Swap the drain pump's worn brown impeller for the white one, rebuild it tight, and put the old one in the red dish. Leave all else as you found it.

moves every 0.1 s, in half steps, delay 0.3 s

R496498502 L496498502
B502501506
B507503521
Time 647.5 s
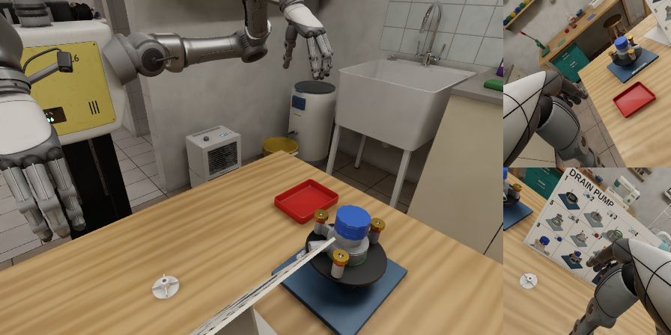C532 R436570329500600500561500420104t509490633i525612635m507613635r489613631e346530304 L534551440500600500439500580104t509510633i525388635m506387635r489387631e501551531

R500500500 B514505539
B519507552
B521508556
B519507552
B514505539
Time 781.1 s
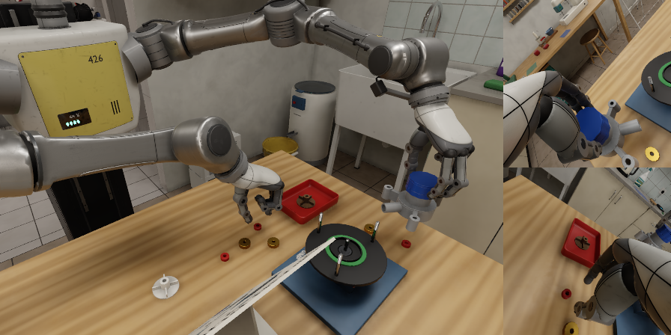C532 R504610366501600499587499549018t515527634i517575635m507547580r489543571e409541307 L586586363500600500466500594047t513484634i526421636m507420636r489453560e523524455

R397498420500456502500e416508469 Lt500470493
R397500420501454504500e423516476 Lt500470493
R409504428501458504500e437520483 Lt500470493
R431512447501470504500e461522490 Lt500470493
R458514466501482504500e483516496 Lt500470493
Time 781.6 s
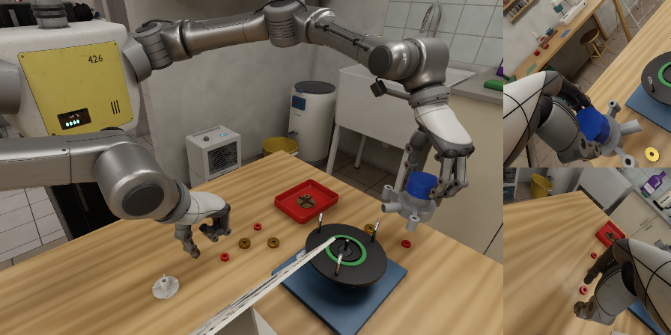C532 R478610345502600499562500578018t515527634i517575635m507547580r489543571e384537295 L586586363500600500466500594047t513484634i526421636m507420636r489453560e523524455

R481510486 Lt500470493
R493504497500496502500 Lt500470493
Lt500470493
Lt500470493
Lt500470493
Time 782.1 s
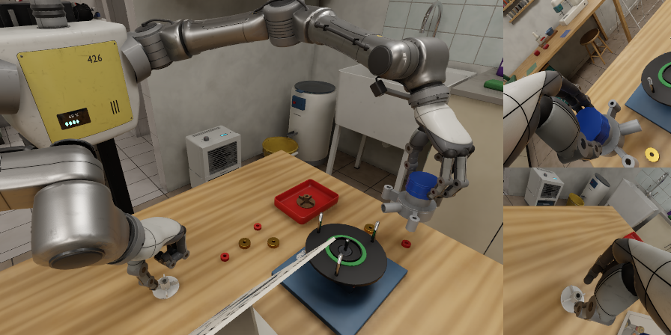C532 R463612333501600500543500590018t515527634i517575635m507547580r489543571e372540292 L586586363500600500466500594047t513484634i526421636m507420636r489453560e523524455

Lt500470493
Lt500470493
Lt500470493
Lt500470493
R500498502 Lt500470493
Lt500470493
Lt500470493
Lt500470493
Ri500501500 Lt500470493
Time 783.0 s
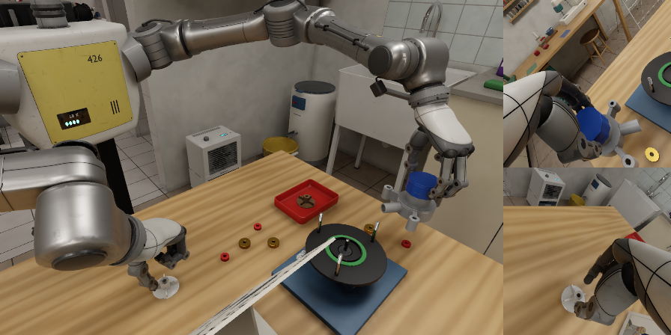C532 R463613333500600500542500591018t515527634i517575635m507547580r489543571e373540292 L586586363500600500466500594047t513484634i526421636m507420636r489453560e523524455

R496510501t500502500i499497500 Lt500470493
R497522503t500503500i500498500 Lt500470493
R497528503t500500501i500501500 Lt500470493
R498526500t500501500i500499500 Lt500470493
R498516500t500504499i500496499 Lt500470493
R498504502t500501500i500501501 Lt500470493
Rt500499500i500499500 Lt500470493
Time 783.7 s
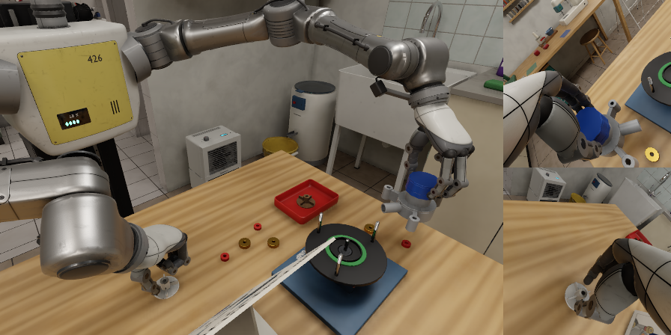C532 R463617333500600500542500591017t515528634i517575635m507547580r489543571e373542292 L586586363500600500466500594047t513484634i526421636m507420636r489453560e523524455

Rt500504499i500496499m500500499 Lt500470493
Rt500500501i500499500m500500501 Lt500470493
Rt501503500i500498500 Lt500470493
Rt500503501i499498501m500500501 Lt500470493
Rt501505500i500496500 Lt500470493
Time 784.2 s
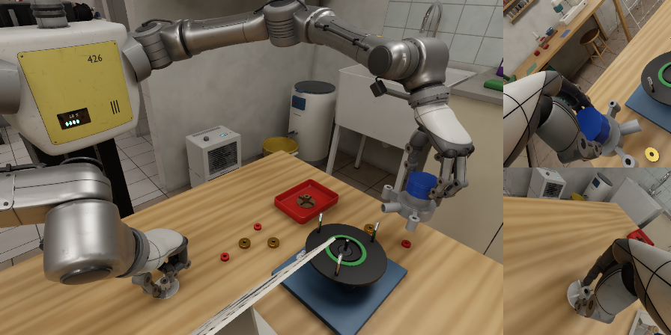C532 R463619333500600500542500591012t515531634i517571635m507547579r489543571e373544292 L586586363500600500466500594047t513484634i526421636m507420636r489453560e523524455

Rt501505500i500496500 Lt500470493
Rt501505500i501495500 Lt500470493
Rt501505500i500496500 Lt500470493
Rt501504500i500495500 Lt500470493
Rt501506498i501494498m500500499 Lt500470493
Rt501513495i502487495m500500496r500500497 Lt500470493
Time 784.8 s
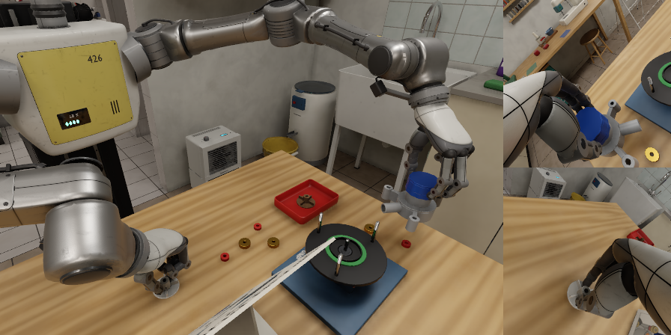C532 R463619333500600500542500591004t516537634i517568635m507547581r489543571e373544292 L586586363500600500466500594047t513484634i526421636m507420636r489453560e523524455

Rt502520492i503481492 Lt500470493
Rt502519492i503482493m500500496r500500497 Lt500470493
Rt502519493m500500497r500500497 Lt500470493
Rt501519493i503482493m500500497r500500497 Lt500470493
Rt501519493m500500497r500500497 Lt500470493
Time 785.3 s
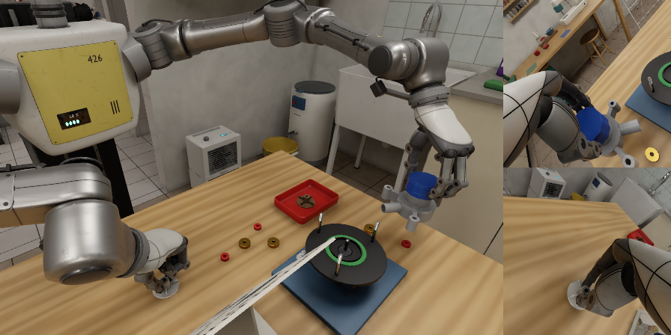C532 R463619333500600500542500591001t517539634i517565635m507547577r489543568e373544292 L586586363500600500466500594047t513484634i526421636m507420636r489453560e523524455

Rt501519493m500500497r500501497 Lt500470493
Rt501519493m500500497r500501497 Lt500470493
R498486500t501519493m500500497r500501497 Lt500470493
R498468502500502500500t501519493m500500497r500501498 Lt500470493
R513454503500510500500t501519493m500500497e507472503 Lt500470493
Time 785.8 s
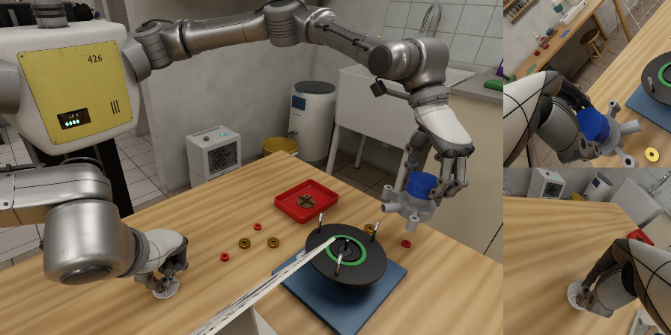C532 R463619333500600500542500591001t517539634i517565635m507547572r489544564e373544292 L586586363500600500466500594047t513484634i526421636m507420636r489453560e523524455

R534448505500520500500t501519493m500501498r500502499 Lt500470493
R567452506500534500500t501519493 Lt500470493
R596460508500546500500t501519493 Lt500470493
R613466511500552500500t501519493 Lt500470493
R619464511500554498500t501519493e582468529 Lt500470493
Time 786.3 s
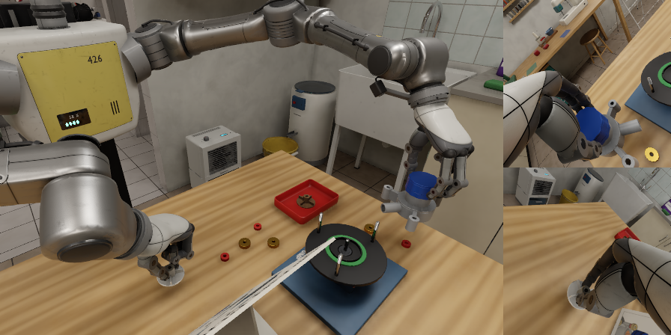C532 R468609333500600500551500586001t517539634i517565635m507548568r489546561e374538293 L586586363500600500466500594047t513484634i526421636m507420636r489453560e523524455

R619464511497554497500t501519493 Lt500470493
R617464512497552497500t501519493 Lt500470493
R617466512497552497500t501519493 Lt500470493
R619466511499552496500t501519493 Lt500470493
R619466511499552496500t501519493e596484565 Lt500470493
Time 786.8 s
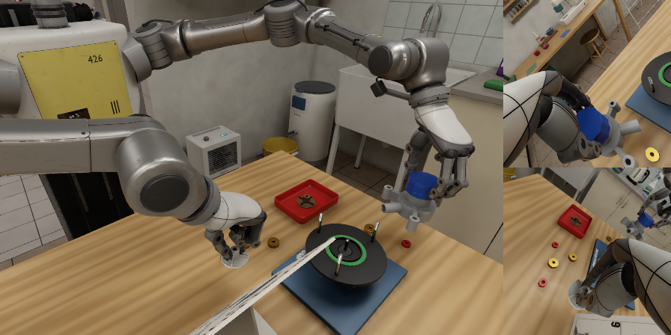C532 R498600336499600500584501554001t517539634i517565635m507548568r489546561e393530299 L586586363500600500466500594047t513484634i526421636m507420636r489453560e523524455

R617466510497554497500t501519493 Lt500470493
R613468511497556497500t501519493 Lt500470493
R603474511497554497500t501519493 Lt500470493
R577492506497542497500t501519493 Lt500470493
R548514504497528497500t501519493 Lt500470493
